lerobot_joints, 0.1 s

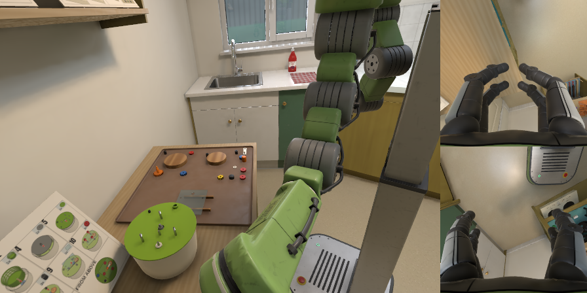R joints 48 -41 54 103 112 157 -25, 249 -384 138, 0 0 -100, 0 100 0, 126, tips 18 -74 147, 18 74 147, -18 74 147, -18 -74 147. L joints 97 36 17 52 130 134 40, 14 754 160, 0 0 -100, -99 -12 0, 16, tips 18 16 147, 18 -16 147, -18 -16 147, -18 16 147. Torso joints 834. Base. Camera -73 861 647, 58 -65 -49, -79 -61 -12
{"right_j1.pos": 47.9, "right_j2.pos": -41.1, "right_j3.pos": 54.4, "right_j4.pos": 102.7, "right_j5.pos": 112.5, "right_j6.pos": 156.6, "right_j7.pos": -25.4, "right_grip.pos": 100, "right_thumb_x.pos": 18.4, "right_thumb_y.pos": -73.9, "right_thumb_z.pos": 146.7, "right_index_x.pos": 18.4, "right_index_y.pos": 73.7, "right_index_z.pos": 146.7, "right_middle_x.pos": -18.4, "right_middle_y.pos": 73.7, "right_middle_z.pos": 146.7, "right_ring_x.pos": -18.4, "right_ring_y.pos": -73.7, "right_ring_z.pos": 146.7, "left_j1.pos": 96.8, "left_j2.pos": 36.1, "left_j3.pos": 17.4, "left_j4.pos": 52.5, "left_j5.pos": 130.2, "left_j6.pos": 134.4, "left_j7.pos": 40.0, "left_grip.pos": 13, "left_thumb_x.pos": 18.3, "left_thumb_y.pos": 16.0, "left_thumb_z.pos": 146.8, "left_index_x.pos": 18.4, "left_index_y.pos": -16.1, "left_index_z.pos": 146.7, "left_middle_x.pos": -18.4, "left_middle_y.pos": -16.0, "left_middle_z.pos": 146.8, "left_ring_x.pos": -18.4, "left_ring_y.pos": 15.8, "left_ring_z.pos": 146.7, "t1.pos": 833.6, "forward.pos": 0.0, "left.pos": 0.0, "turn_left.pos": 0.0}

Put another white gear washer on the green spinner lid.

{"right_j1.pos": 47.9, "right_j2.pos": -41.2, "right_j3.pos": 54.4, "right_j4.pos": 102.8, "right_j5.pos": 112.5, "right_j6.pos": 156.6, "right_j7.pos": -25.4, "right_grip.pos": 100, "right_thumb_x.pos": 18.4, "right_thumb_y.pos": -73.8, "right_thumb_z.pos": 146.7, "right_index_x.pos": 18.4, "right_index_y.pos": 73.6, "right_index_z.pos": 146.7, "right_middle_x.pos": -18.4, "right_middle_y.pos": 73.6, "right_middle_z.pos": 146.7, "right_ring_x.pos": -18.4, "right_ring_y.pos": -73.6, "right_ring_z.pos": 146.7, "left_j1.pos": 96.2, "left_j2.pos": 35.4, "left_j3.pos": 18.8, "left_j4.pos": 52.9, "left_j5.pos": 128.9, "left_j6.pos": 136.3, "left_j7.pos": 39.2, "left_grip.pos": 15, "left_thumb_x.pos": 18.3, "left_thumb_y.pos": 18.0, "left_thumb_z.pos": 146.8, "left_index_x.pos": 18.4, "left_index_y.pos": -18.1, "left_index_z.pos": 146.7, "left_middle_x.pos": -18.4, "left_middle_y.pos": -18.0, "left_middle_z.pos": 146.8, "left_ring_x.pos": -18.4, "left_ring_y.pos": 17.8, "left_ring_z.pos": 146.7, "t1.pos": 833.6, "forward.pos": 0.3, "left.pos": 0.1, "turn_left.pos": 0.0}
